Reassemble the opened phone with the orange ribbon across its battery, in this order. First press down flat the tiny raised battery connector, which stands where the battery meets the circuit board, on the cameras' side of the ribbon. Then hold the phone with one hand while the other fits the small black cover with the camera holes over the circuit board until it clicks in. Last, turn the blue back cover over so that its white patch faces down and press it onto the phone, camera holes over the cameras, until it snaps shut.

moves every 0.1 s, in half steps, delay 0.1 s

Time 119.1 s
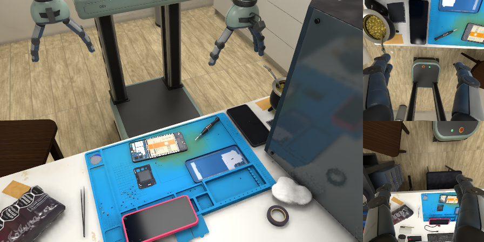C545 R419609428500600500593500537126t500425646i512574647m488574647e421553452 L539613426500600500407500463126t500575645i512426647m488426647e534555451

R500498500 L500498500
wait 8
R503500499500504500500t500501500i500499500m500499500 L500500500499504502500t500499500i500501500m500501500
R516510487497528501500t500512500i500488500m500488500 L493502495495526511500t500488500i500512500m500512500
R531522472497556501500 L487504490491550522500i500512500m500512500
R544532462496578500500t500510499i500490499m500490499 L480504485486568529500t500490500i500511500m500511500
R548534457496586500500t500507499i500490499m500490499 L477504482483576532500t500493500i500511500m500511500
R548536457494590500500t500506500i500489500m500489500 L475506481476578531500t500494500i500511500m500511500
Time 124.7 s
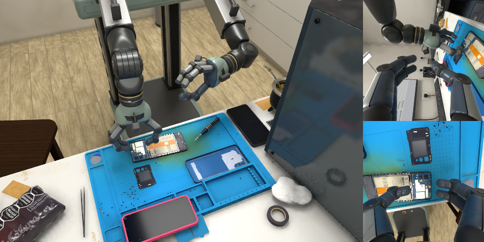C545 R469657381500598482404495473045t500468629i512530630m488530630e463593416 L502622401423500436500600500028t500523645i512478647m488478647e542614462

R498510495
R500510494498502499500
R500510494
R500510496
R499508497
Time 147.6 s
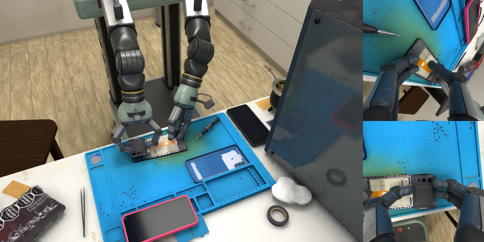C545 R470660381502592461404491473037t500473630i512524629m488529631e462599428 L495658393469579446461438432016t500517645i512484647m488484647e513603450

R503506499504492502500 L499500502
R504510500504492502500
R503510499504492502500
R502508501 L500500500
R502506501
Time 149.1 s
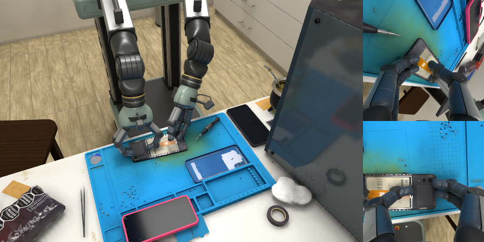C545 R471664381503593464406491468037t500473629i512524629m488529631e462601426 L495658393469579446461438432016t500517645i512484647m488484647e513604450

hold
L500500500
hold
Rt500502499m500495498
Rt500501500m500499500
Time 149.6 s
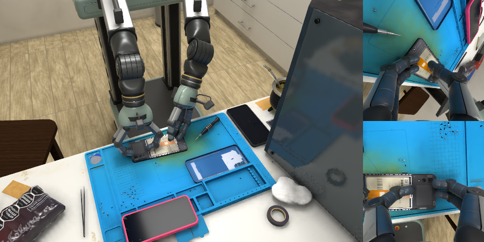C545 R470663381503593464406491468036t500472630i512523629m488529631e462601426 L495658393469579446461438432016t500517645i512484646m488484647e513604450

Rt500498500i500502500m500502500 L500500500
Rt500496500i500504500m500504501
Ri500504500
Rm500501500
Rt500497500
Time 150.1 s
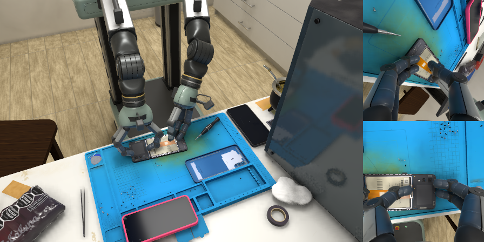C545 R471664381503593464406491468042t500470630i512526629m488532631e462601426 L495659393469579446461438432016t500517645i512484646m488484647e513604450

L500500500
Rt500498501
hold
R499496502
R497490501
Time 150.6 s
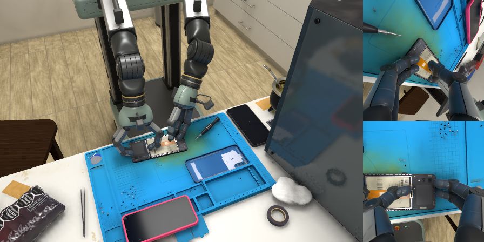C545 R471663381503593464406491468044t500468630i512527629m488532631e462601426 L495659393469579446461438432016t500517645i512485646m488484647e513604450

R491484501t500499501
R478484500497504501500i500503500 L500500500i500498501
R466488499497506501500t500500499i500503501
R455492499497508501500t500501499
R455494499497508501500
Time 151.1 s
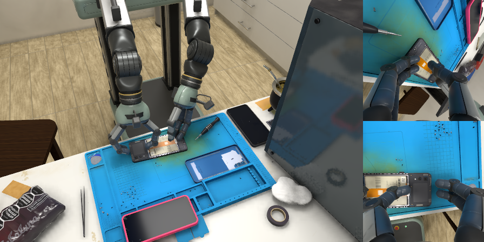C545 R468661381502593463405490469046t500467630i512529630m488532631e460599427 L495659393469579446461438432016t500517645i512485646m488484647e513604450

R468496500
Li500497501
Ri500501500
R498498499
hold
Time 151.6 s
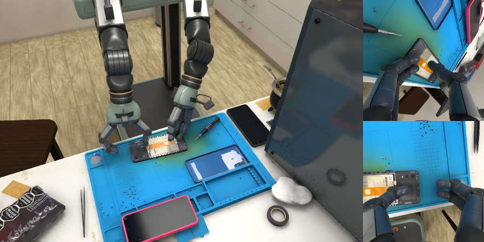C545 R462661381501592462404490473046t500468630i512530630m488532631e456599428 L495659393469579446461438432016t500517645i512485646m488484647e513604450

hold
R500500500
R500504500 Li500496501
R500508500
R500508500502500501500
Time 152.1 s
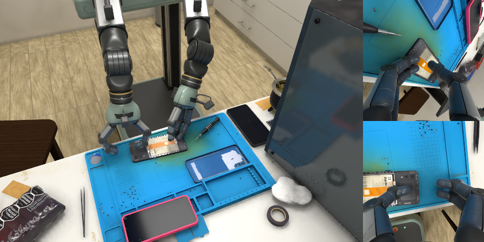C545 R461661381501592462404489473046t500468630i512531630m488532631e455599428 L495659393469579446460438432016t500517645i512485646m488484647e513604450

R502508501
R502508501
R502510501 Li500496502
R501510498
hold
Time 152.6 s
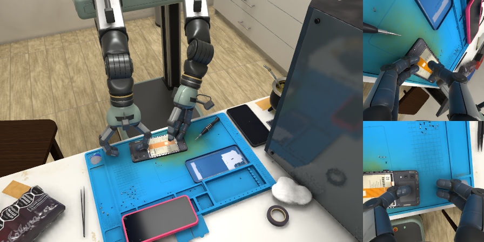C545 R462663381500593463404489473046t500468629i512531630m488532631e456601427 L495659393469579446460438432016t500517645i512485647m488484647e513604450

hold
R500498500t500499501
Li500495501
hold
Rt500499501
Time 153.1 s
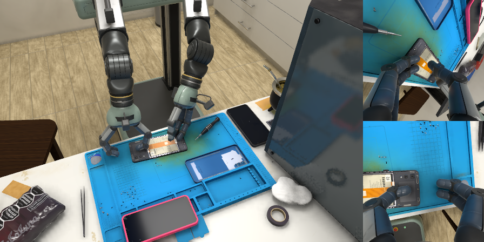C545 R462663381501593463404490473046t500468629i512531630m488532631e456601427 L495659393469579446460438432016t500517645i512485647m488484647e513604450

R500500500
hold
R498498499t500497504i500506507m500505506 L502496501t500506500i500488501m500494500
R498484499t500489514i500512515m500511514 L504474502502500501500i500487501
R498470499t500468516i500526514m500525514 L510450506501502503500i500487501
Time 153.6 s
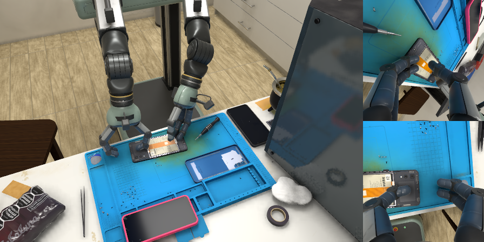C545 R462663381501593463404490473050t500467631i512535635m488535635e456601427 L495658393469579446460438432021t500520646i512482646m488482647e513604450

R501460498t500454511i500535509m500535509 L528430516500504511500i500490501
R512460498t500452501i500524504m500524504 L549422529498508521500i500501500
R544472494496500500500t500466493i500514500m500514500 L571422542495510528500i500505499
R578478489491498496500t500495498i500506499m500506499 L581420551491512533500i500506499
R606488485488496493500t500506503 L588422555484512534500
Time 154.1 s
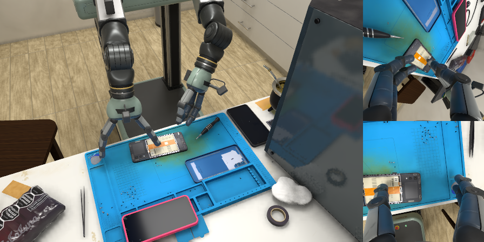C545 R465656380501592462404490473126t500416642i512571647m488571647e457595427 L503644398458574447465433434030t500523645i512475647m488478647e522595453

R618494481488494493500t500508504 L589424556477512536500i500502500
R620496482488494493500t500505502 L589424556470510535500
R622496483488494493500 L589424556464506535500
R622496483487494490500 L588424555457504532500
R620496482487494490500 L587426557451502530500
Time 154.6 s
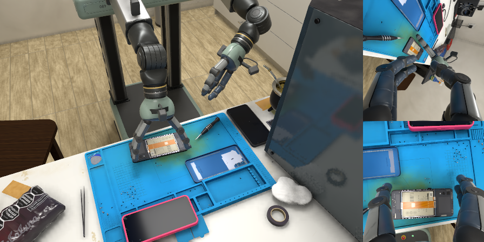C545 R489655376507589454405492470126t500425646i512574647m488574647e473596427 L520628409439551439480416450028t500523645i512478647m488478647e547593467

R620496482487494490500 L585428557446498525500
R620498482486494492500 L583432556445494523500
R620498482488492493500 L580432552442490520500
R613502484488492493500 L573438549444488516500
R591512488490494494500 L551456534459490511500
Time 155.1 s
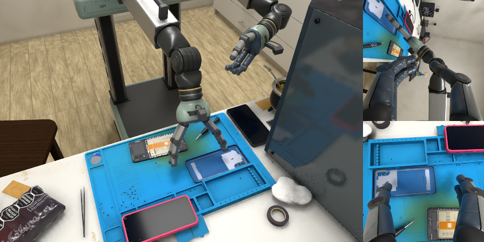C545 R514654372514584447406494466126t500425646i512574647m488574647e492598426 L537613420435514425496401486028t500523645i512478647m488478647e563598485

R567522491 L527476520
R536522496495498496500
R517512496
hold
L500500500
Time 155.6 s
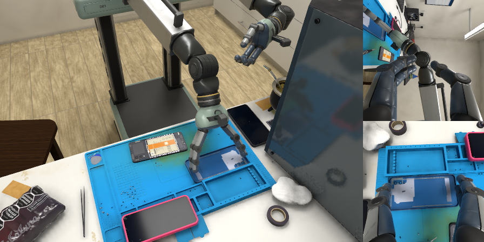C545 R525658370517581444407496465126t500425646i512574647m488574647e501603425 L543608423438501422500400499028t500523645i512478647m488478647e567601491

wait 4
L498498499
hold
hold
Rt500499499i500502499m500502499 L497498501
Rt500491495i500509496m500509496
Rt500482488i500519489m500519489
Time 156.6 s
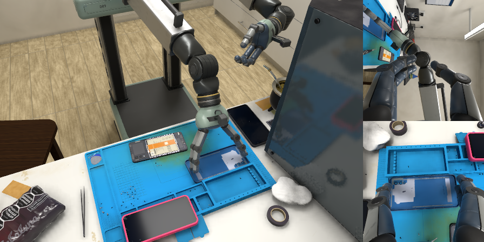C545 R525658370518581444407496465126t500425645i512574646m488574646e501603425 L542609423438501422500400499028t500523645i512478647m488478647e567601491

Rt500477483i500524485m500524485
Rt500482485i500520486m500520486
hold
hold
hold
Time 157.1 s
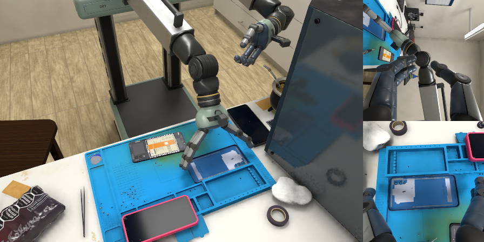C545 R525658370518581444407496465126t500400627i512601630m488600630e501603425 L542609423438501422500400499028t500523645i512478647m488478647e566601491

hold
R500510504t500505504i500495503m500495503
R500520506500498500500
R500526506t500505504m500494503
R498524504t500501501i500499500m500499501
R496518500t500503502i500498501m500498501
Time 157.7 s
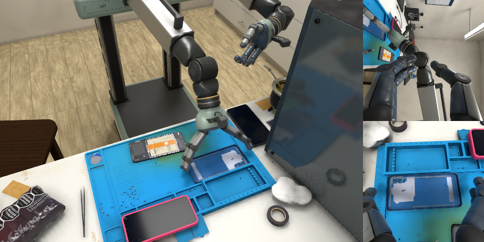C545 R525660371518581444407496464126t500403630i512597632m488596633e501605426 L542609423438501422500400499028t500523645i512478647m488478647e566601491

R492512499501500498500t500499500i500499501
R484508496t500502502i500498502m500496503
R477504493t500500501i500499501m500501500
R473500491t500501501i500498501m500499501
R471498492i500500499m500501499
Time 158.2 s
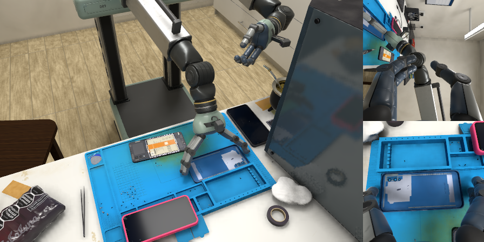C545 R523663370519581444407497464126t500404631i512595634m488594634e499608425 L542609423438501422500400499028t500523645i512478647m488478647e566601491

R471498492i500500499
R471498492
R471498490
R473498491
R481500494
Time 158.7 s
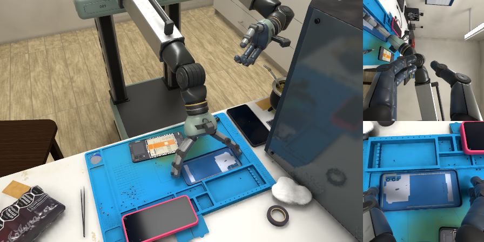C545 R517663369519581444407497464126t500404631i512593634m488595633e494607424 L542609423438501422500400499028t500523645i512478647m488478647e566601491

hold
hold
hold
hold
R500498500
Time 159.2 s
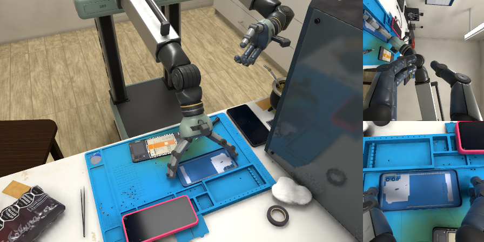C545 R515663368519581444407497464126t500404631i512593634m488595633e492608423 L542609423438501422500400499028t500523645i512478647m488478647e566601491

R504498500499498502500
R508498501
R511498500
R510500502499498502500
hold
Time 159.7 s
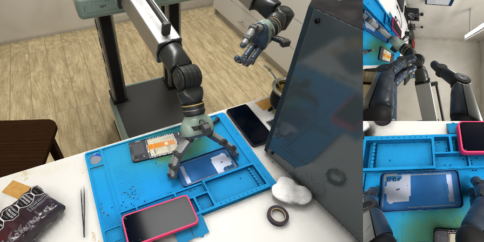C545 R516663368519581444407496463126t500404631i512593634m488595633e493608423 L542609423438501422500400499028t500523645i512478647m488478647e566601491

R504502502
R502504501
R500506500
R500506500
R500506500
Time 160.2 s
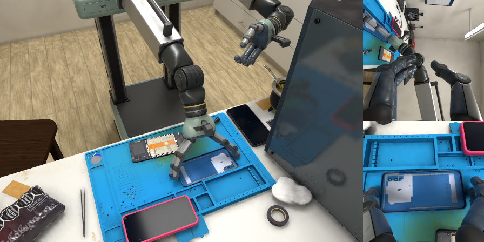C545 R517664368519581444407495462126t500404631i512593634m488595633e494608423 L542609423438501422500400499028t500523645i512478647m488478647e566601491

R500498500
hold
hold
hold
hold
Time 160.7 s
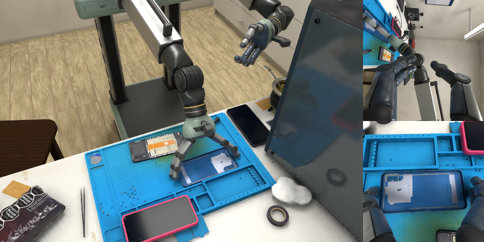C545 R517664368519581444407496462126t500404631i512593634m488595633e494608423 L542609423438501422500400499028t500523645i512478647m488478647e566601491

hold
hold
hold
Rt500505504i500495504m500495503
hold
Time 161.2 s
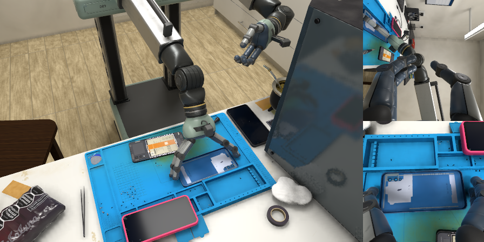C545 R517664368519581444407496462126t500404631i512593634m488595633e494608423 L542609423438501422500400499028t500523645i512478647m488478647e566601491

Rt500506504m500495503
Rt500506504i500496502m500495503
Rt500504503m500497502
hold
Ri500499501
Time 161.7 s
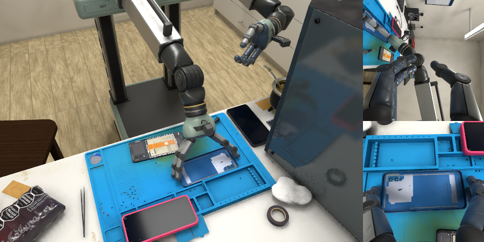C545 R517664368519581444408496462126t500407634i512587638m488590636e494608423 L542609423438501422500400499028t500523645i512478647m488478647e566601491

Rt500504502i500499501
Rm500497502
R498500499t500504503i500499501
hold
hold
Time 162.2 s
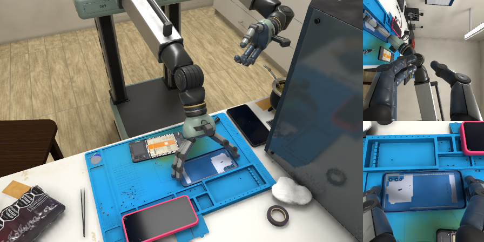C545 R517664368519581444407496462126t500407634i512586639m488590636e494608423 L542609423438501422500400499028t500523645i512478647m488478647e566601491

Rt500505503i500498501m500496502
hold
R500500500t500505503
hold
hold
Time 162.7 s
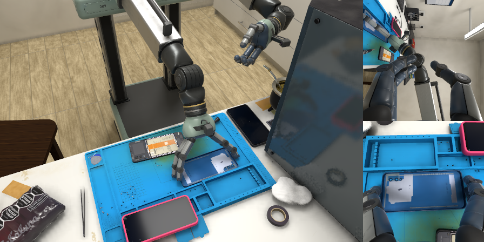C545 R517664368519581444408496462126t500408635i512584640m488589637e494608423 L542609423438501422500400499028t500523645i512478647m488478647e566601491

R498500499
R498498499
hold
R498496499
R500494500
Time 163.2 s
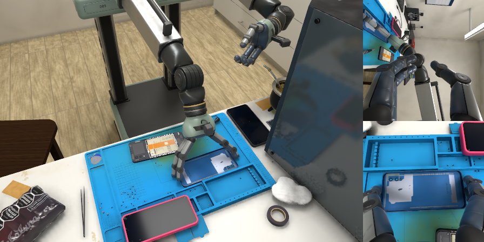C545 R517664368519581444407496462126t500409635i512584640m488589637e494608423 L542609423438501422500400499028t500523645i512478647m488478647e566601491

R500490500
R500484500
R500476500
R500460500m500495503
R500448500502500501500
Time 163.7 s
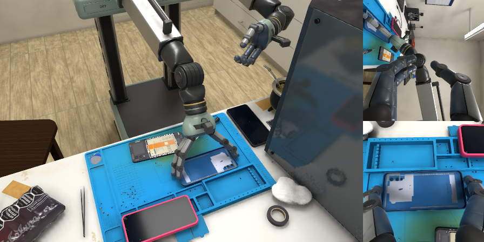C545 R517662368519581444407495462126t500410636i512584640m488589637e494606423 L542609423438501422500400499028t500523645i512478647m488478647e566601491

R494442504504494506500
R485446509508484512500
R474450515515472517500
R466456520519464521500 L496500498
R461460521521458522500 L482506491500504500500
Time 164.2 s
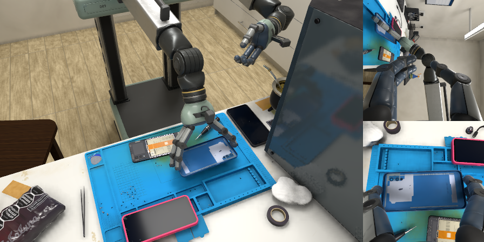C545 R515652369518584449411492456126t500410636i512584640m488589637e492596422 L542609423438501422500400499028t500523645i512478647m488478647e566601491

R460464523522454520500 L466512482500508500500
R460464523522450515500 L454516475500510500500
R460464523521448511500 L449520471500512500500
R462464523520446508500t500502501 L448520470500512500500
R462466523517446505500 L448520470500512500500
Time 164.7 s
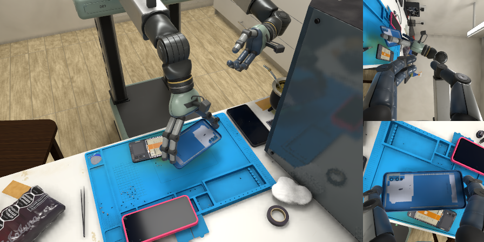C545 R507644374520593468431490428126t500410636i512584640m488589637e485585416 L536611420434500425500400499028t500523645i512478647m488478647e564604486

R463466522517446501500 L447520472500512500500
R463468522516446498500 L447520472500512500500
R464468520513444495500 L448520470500512500500
R464470520512444492500 L448520470500512500500
R466470520509444489500 L449520471500512500500
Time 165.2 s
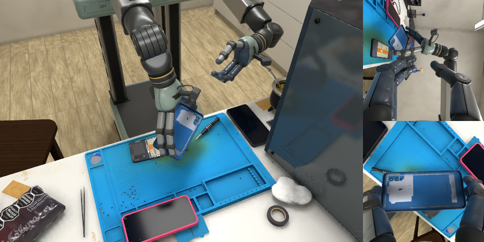C545 R500638379528595489464499407126t500409635i512584640m488589637e474578410 L525616414428500431500400499028t500523645i512478647m488478647e558608477

R466472520508446486500 L449520472500512500500
R466470519507446483500 L449520472500512500500
R466472519506448481500 L448520470500512500500
R466472519502448479500 L448520470500512500500
R466472519501448477500 L448520470500512500500
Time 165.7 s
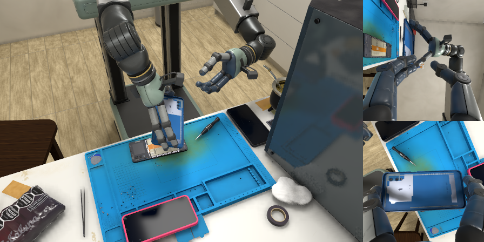C545 R493632384538592507503506400126t500409635i512584640m488589637e463575404 L514620408422500438500400500028t500523645i512478647m488478647e553612468

R468472519499448476500 L449518471500512500500
R469474518497448475500 L449518471498512499500
R469474518496450472500 L448520470498512499500
R472476516494454472500 L450520473500510500500
R479482513496468479500 L465514481500508500500
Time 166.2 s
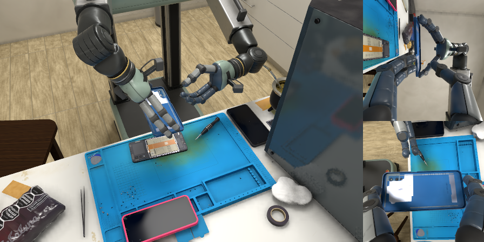C545 R487627388548585522540501408126t500409635i512584640m488589637e453574399 L503625401417500445500400500028t500523645i512478647m488478647e547616458

R490490509498482488500
R497496503 L494500498
hold
hold
hold
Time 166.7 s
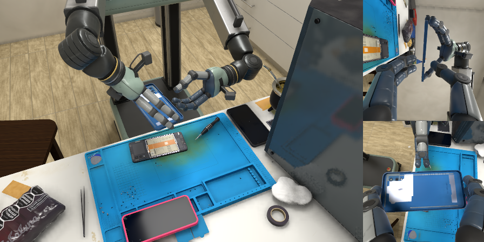C545 R484625390552581528553495415126t500409635i512584640m488589637e449575398 L499627399415500448500400500028t500523645i512478647m488478647e544618453

hold
hold
L502498501
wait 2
L490500494
L476500486499500502500
L463500478
L460500477
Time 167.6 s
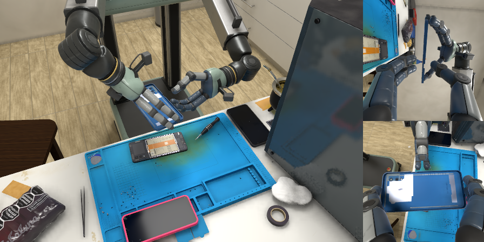C545 R484625390552581528553495415126t500409635i512584640m488589637e449575398 L497627398415499448500400500028t500523645i512478647m488478647e543618453

L460500475
L460498477
L460498475
L463498478
L472498484
